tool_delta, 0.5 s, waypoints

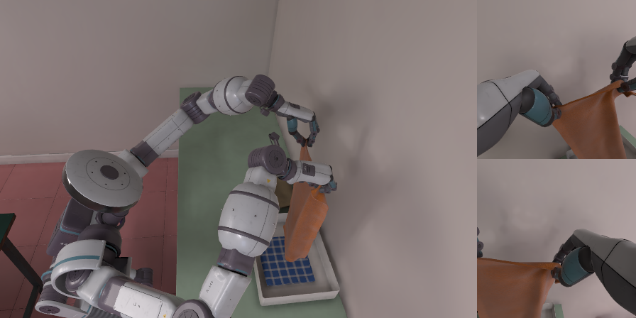R 306 740 677, 37 88 31, 92 -30 -26, 0, tips 23 52 151, 29 72 154, 6 69 153. L 287 720 866, 32 93 -21, -95 31 -5, 0, tips 22 -53 151, 30 -72 155, 6 -69 153. Base. Camera 1371, 4 69 73, 100 -6 0

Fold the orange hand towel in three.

R491465483501500500501t501516494i500485494m500495498 L506538488499500500500t503483493i499516493m500505498 B500500500
